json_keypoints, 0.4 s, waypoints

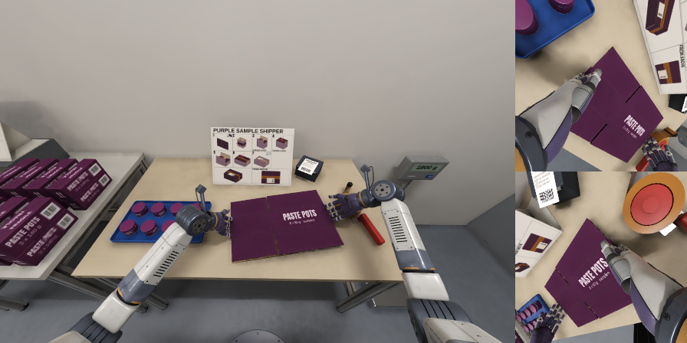R 543 -262 118, 1 94 -34, 41 -32 -85, 31, tips 55 104 74, 26 141 100, 3 159 95, -19 150 92, -40 122 85. L 500 56 101, 27 -91 -32, -32 -39 86, 32, tips 56 -104 74, 26 -141 100, 5 -160 93, -18 -151 89, -40 -122 85. Base. Head 0 43. Camera 130 1 689, 73 0 -68, 0 -100 0
{"right": {"points": [541.7, -374.4, 159.4, 532.6, -253.6, 140.1, 553.7, -269.8, 96.4], "thumb": [55.2, 103.7, 74.1], "index": [26.0, 141.0, 100.2], "middle": [3.2, 158.6, 94.6], "ring": [-18.7, 149.6, 91.5], "little": [-39.8, 122.4, 85.1]}, "left": {"points": [467.8, 165.3, 139.2, 491.3, 45.7, 123.6, 508.1, 66.3, 78.7], "thumb": [55.6, -103.6, 74.5], "index": [26.0, -141.0, 100.2], "middle": [5.2, -160.3, 92.8], "ring": [-18.1, -150.6, 89.5], "little": [-39.9, -122.4, 85.1]}, "base": [0.0, 0.0, 0.000], "head": [0.000, 0.749]}

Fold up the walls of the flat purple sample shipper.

{"right": {"points": [541.5, -353.1, 168.6, 533.8, -233.7, 147.1, 549.4, -244.7, 114.2], "thumb": [56.1, 103.9, 74.4], "index": [26.3, 143.8, 96.4], "middle": [3.9, 150.5, 104.6], "ring": [-17.7, 143.4, 99.0], "little": [-39.6, 122.3, 85.7]}, "left": {"points": [472.6, 129.6, 128.4, 496.1, 11.1, 114.7, 508.6, 24.0, 80.1], "thumb": [56.0, -103.7, 74.7], "index": [26.3, -143.8, 96.4], "middle": [-0.1, -149.8, 106.2], "ring": [-19.6, -138.6, 103.7], "little": [-39.6, -122.4, 85.6]}, "base": [0.0, -0.3, 0.000], "head": [0.002, 0.749]}
